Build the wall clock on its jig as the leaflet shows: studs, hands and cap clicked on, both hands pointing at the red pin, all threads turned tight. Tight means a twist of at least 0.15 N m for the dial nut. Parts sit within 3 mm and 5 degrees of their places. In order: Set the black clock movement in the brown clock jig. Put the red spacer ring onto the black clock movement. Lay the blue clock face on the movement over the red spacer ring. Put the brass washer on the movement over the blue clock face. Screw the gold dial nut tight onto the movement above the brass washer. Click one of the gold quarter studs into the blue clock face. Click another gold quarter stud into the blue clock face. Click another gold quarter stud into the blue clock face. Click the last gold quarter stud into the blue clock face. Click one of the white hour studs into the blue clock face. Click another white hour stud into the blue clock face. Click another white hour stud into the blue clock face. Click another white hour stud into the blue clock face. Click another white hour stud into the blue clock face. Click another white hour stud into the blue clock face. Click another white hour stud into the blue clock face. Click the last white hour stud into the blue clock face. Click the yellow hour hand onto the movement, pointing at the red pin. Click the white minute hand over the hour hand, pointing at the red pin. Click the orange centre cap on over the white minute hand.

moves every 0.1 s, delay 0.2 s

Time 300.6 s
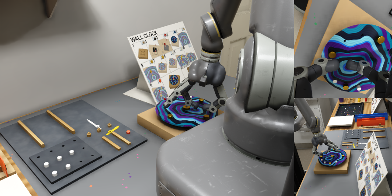C526 R537608448493600504409492542013t500480657i530613666m500517660r470615665e554454396

R447505479500513500500r500504497e464500498
R447505480499512500500
R448505481499513500500e464503496
R445505481500514500500r500501499e466505497
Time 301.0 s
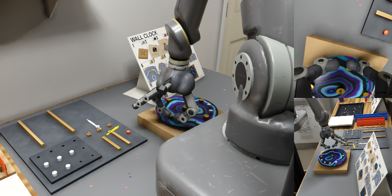C526 R513610438494600505419492559013t500480657i530624657m500517660r470624658e537453394

R443505480500515500500e468506498
R443506481500515500500e464508495
R442507481500516500500
R440506481500516500500
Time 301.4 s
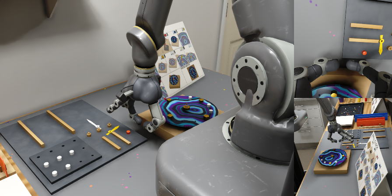C526 R489612430496600505434493575013t500480657i530624657m500517660r470623658e521456392

R440505481499516500500r500502498
R442506482499516500500
R446506484500515500500
R456505487500512501500
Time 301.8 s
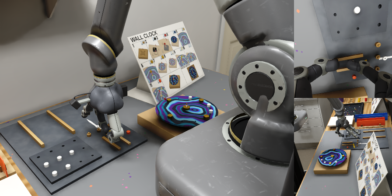C526 R466614422498600505452495587013t500480657i530624657m500517660r470623658e506460388

R467503490500509501500
R479502494500506501500
R487501496500504500500
R493500498
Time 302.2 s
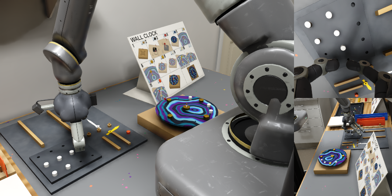C526 R446617417499600505470495595013t500480658i530624657m500517660r470623659e493466383

R497500499
hold
R500500500
hold
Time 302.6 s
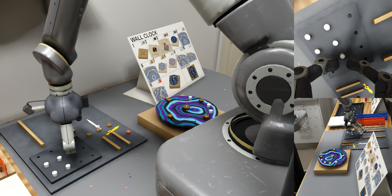C526 R442617415499600505473495596013t500480658i530624657m500517660r470623659e490467381

hold
R500506501
R499512501
R499515501
R500513500
R501508500
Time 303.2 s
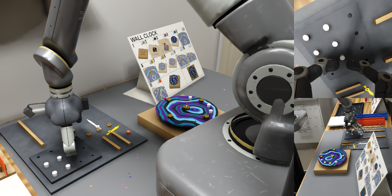C526 R442620416499600505473495596013t500480658i530624657m500517660r470623659e489469382

R500504500
hold
hold
Rt500504500m500496500r500502498
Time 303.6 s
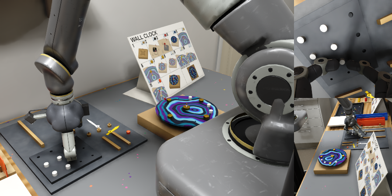C526 R442624416499600505473495596013t500480658i530624657m500517660r470623659e487472384

Rt500505500m500495500
Rm500495500
Rt500504500m500495500
Rt500499500m500499499
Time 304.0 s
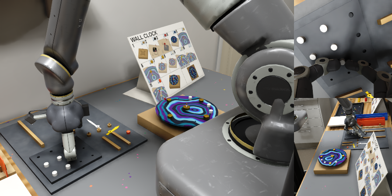C526 R442624416499600505473495596006t500484658i530624657m500513660r470622659e487471384

Rt500501499i500498501m500496497r500501499
Rt500502498i500494505m500494496r500496503
Ri500493506m500496498r500494505
Rt500504498i500492506m500494498r500493505
Ri500492506r500495504
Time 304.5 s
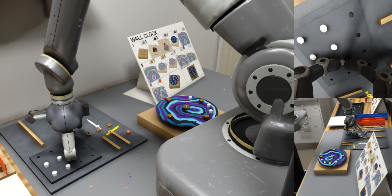C526 R442624416499600505473495596005t500484658i530622660m500512660r470620662e487471383

Ri500492506r500496503
Ri500492505
Ri500492505r500499500
R500500500i500493504
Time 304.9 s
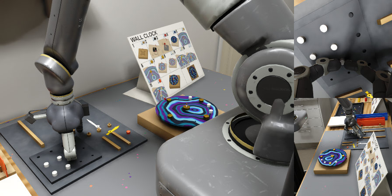C526 R442624416499600505473495596005t500484658i530612667m500512660r470609670e487471383

R500498500i500492504r500499500
R500496500r500495503
R502491501i500494503r500493504
R506487502i500494502
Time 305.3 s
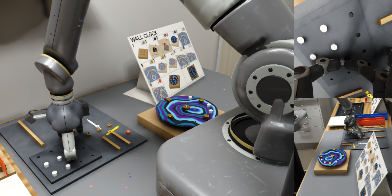C526 R442623416499600505473495596005t500484658i530603673m500512660r470607670e487471383

R519485505500501500500
R535486509r500497501
R548487514
R556488516500501500500r500497501
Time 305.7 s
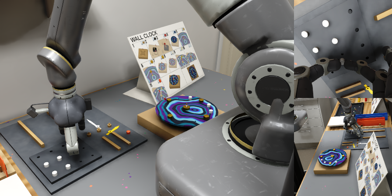C526 R447618417499600505474495596005t500484658i530594676m500512660r470601674e494465383

R559490516r500496502
R560491516500501500500
R559491516
R559490516499501499500
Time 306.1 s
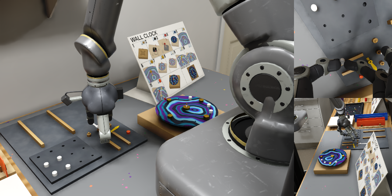C526 R472613424498600505475494597005t500484658i530594676m500512660r470596676e510457386

R559491515499502499500
R559491516
R559491516
R559491516500501499500
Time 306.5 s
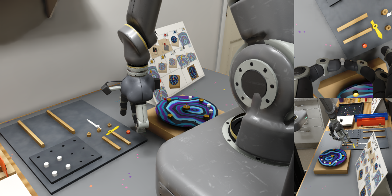C526 R495609430498600505476495597005t500484658i530594676m500512660r470595676e522453388

R557492515e535494501
R554493514500501500500
R545495512500501500500
R534498510500501499500
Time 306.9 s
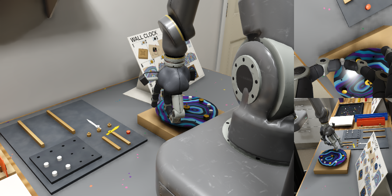C526 R520605437499600505477495597005t500484658i530594676m500512660r470595677e538450388

R522501507
R514503504
R507503502
R502503501
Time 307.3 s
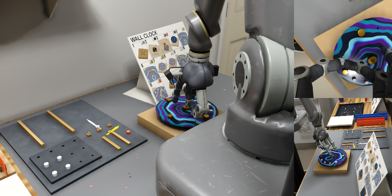C526 R536604441499600505478495598005t500484658i530594676m500512660r470595677e547450389

hold
hold
hold
R500505500m500494496
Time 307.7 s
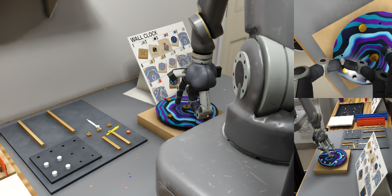C526 R538606441499600505479495598005t500484658i530594676m500512660r470595677e548450390

R500510500t500505497m500493496
R500511500t500506497m500492496
R500508500
R500505500
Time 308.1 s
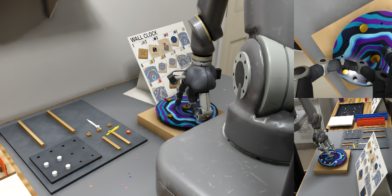C526 R538608441499600505479495598005t500484658i530594676m500512660r470595677e547451392

R500504500
R500504500501500500500
R500504499
R500506499503500501500
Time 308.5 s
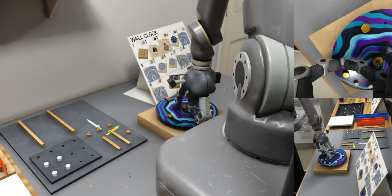C526 R538610442499600505479495598005t500484658i530594676m500512661r470595676e547453395

R500508499504500501500
R500510499503500501500
R500512500502500501500
hold
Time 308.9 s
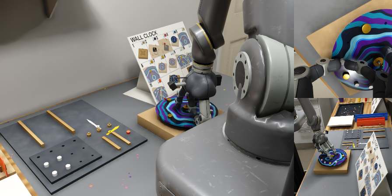C526 R538612441498599511479489597005t500484657i530595676m500513660r470595676e547453395

hold
R500505500497500499500
R500502500
R500500500497500499500
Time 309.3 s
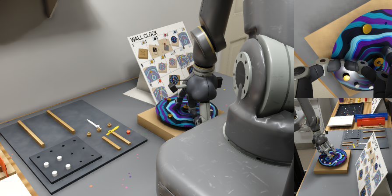C526 R538613441497599513479487597006t500484657i530595676m500513658r470596676e547453395

R500499500496500500500
R500499500497500500500
hold
Rt500505497i500500501m500491495
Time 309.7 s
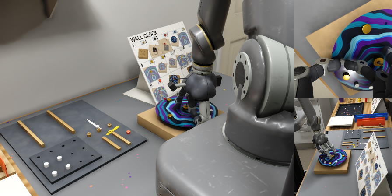C526 R538612441498599510479490597005t500484658i530595676m500512660r470596676e547453395

hold
Rt500504498m500493496
Rt500501500i500500499m500498499
Rt500499500i500502499m500501500r500501500
Rt500498500i500501499m500502500r500501500
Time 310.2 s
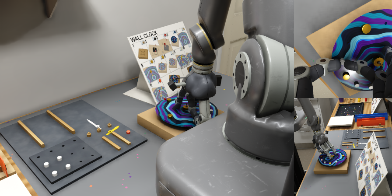C526 R538612441498600509479490597006t500484658i530596675m500512661r470597676e547453395

R500501500t500496500i500499500m500504500r500499500
Rm500504500r500499500
Rt500498500i500503499m500504500r500503498
hold
R500500500i500504498r500504498
R499494500i500501499
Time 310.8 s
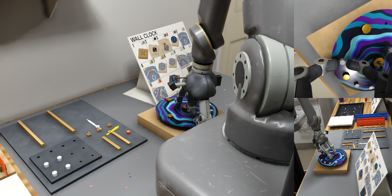C526 R538612441498600509479491597013t500480658i530598674m500517661r470598675e547453395

R495489498500501500500i500501499r500502499
R481489491500503500500i500512493r500512493
R465494484499505500500i500514492r500516490
R454499480499506500500i500518488m500499500r500516489
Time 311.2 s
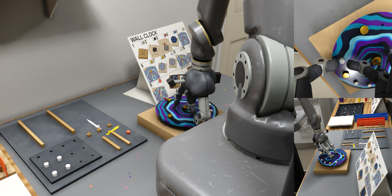C526 R536609441498600509480491598014t500480658i530600673m500518661r470601673e547452392

R449503477499507500500i500514490m500499499r500513490
R448505477499507500500i500510492
R448506476499507500500t500501500i500505496r500505496e464504492
R447507476499507500500i500503498r500503498e464505490
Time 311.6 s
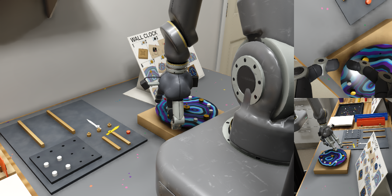C526 R516609432499600508490492599014t500480658i530620660m500517660r470621660e534450388

R447506476500507500500e463506488
R445506476500508500500
R444506475499508500500r500501499
R443506475499508501500
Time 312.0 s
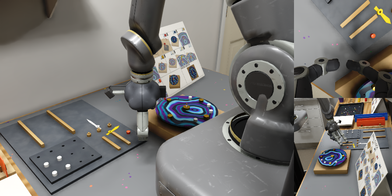C526 R489612420501600507503493600013t500481658i530625657m500517660r470623658e512453381

R443507474499508501500
R444507475500507501500
R445506476500507501500
R451505478499507500500
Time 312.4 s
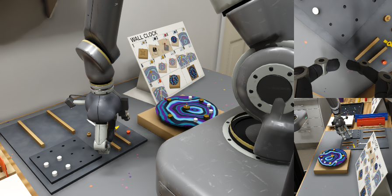C526 R467614410501600506514494599013t500481658i530624657m500517660r470623658e500457376

R461504483499505500500
R472503488500503501500
R482502492500502501500
R489501495
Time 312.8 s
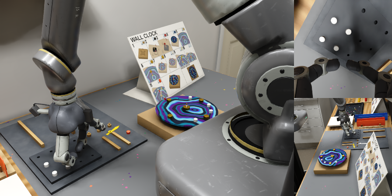C526 R447617401502600505524494597013t500481658i530624657m500517660r470623658e487463367

R495500498500501501500
R498500499
hold
hold
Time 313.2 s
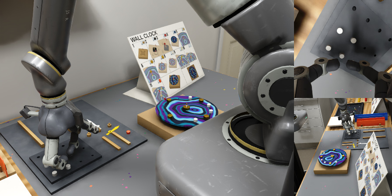C526 R444617400502600505525494597013t500481658i530624657m500517660r470623658e485464366

hold
R499506500
R499512500
R499515501
R500513501
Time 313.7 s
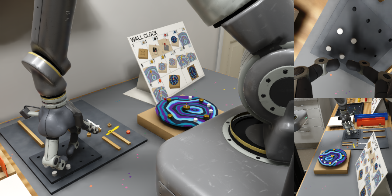C526 R443618399501600505525495597013t500481658i530624657m500517660r470623658e485465366

R501508500
R501504500
R500502500
hold
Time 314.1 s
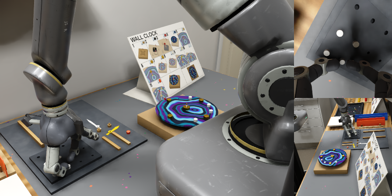C526 R443623400501600505525495597013t500481658i530624657m500517660r470623658e482468368

hold
Rt500504500m500496500
Rt500505500m500495500
Rt500505500m500495500
Rt500504500m500499500
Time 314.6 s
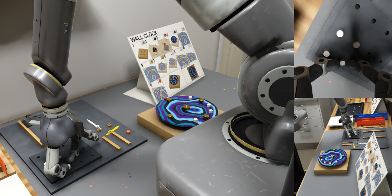C526 R443624400501600505525495597009t500482658i530624657m500515660r470623658e481469368

Rt500501498m500497498r500501499
Rt500502498i500496503m500495497r500498502
Ri500493506r500495505
Ri500493506m500495498r500493505
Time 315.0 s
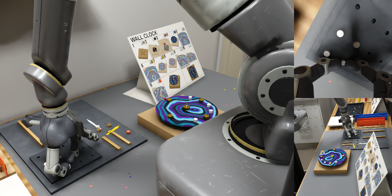C526 R443624400501600505525495597006t500485658i530624657m500514660r470623659e481469368

Rt500503498i500492506m500494497r500493505
Ri500492506r500492506
Ri500492506r500492505
Ri500492505r500492505
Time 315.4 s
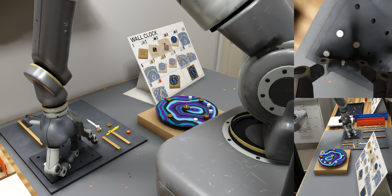C526 R443624400501600505525495597005t500484658i530614666m500513660r470614666e481469368

Ri500493505r500492505
R500499500i500495503r500492505
R500497500i500496502r500492504
R500495500i500499500
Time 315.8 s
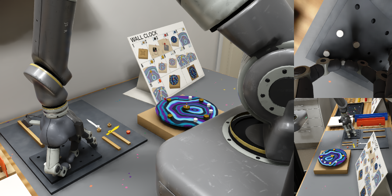C526 R443624400501600505525495597005t500484658i530607671m500513660r470605672e481469368

R501492500i500498501r500496502
R504488501i500496502r500496502
R516485507
R530483514
